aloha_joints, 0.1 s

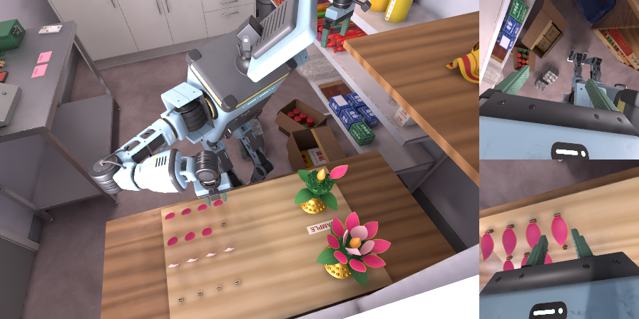R joints 130 86 -92 139 -83 96 -101, 327 -356 79, 1 -1 -100, 44 90 0, 47. L joints 64 130 10 124 148 -107 33, 213 362 341, 0 0 -100, 0 -100 0, 110. Torso joints 392. Base. Camera 737 -523 890, -49 34 -81, 65 76 -7
[1.114, 2.261, 0.182, 2.156, 2.582, -1.865, 0.577, 1.00, 2.269, 1.500, -1.614, 2.423, -1.447, 1.670, -1.761, 0.43, 0.392, 0.000, 0.000, 0.000]

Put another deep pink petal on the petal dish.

[1.113, 2.261, 0.183, 2.155, 2.582, -1.864, 0.577, 1.00, 2.245, 1.499, -1.626, 2.420, -1.462, 1.648, -1.774, 0.43, 0.392, 0.000, 0.000, 0.000]
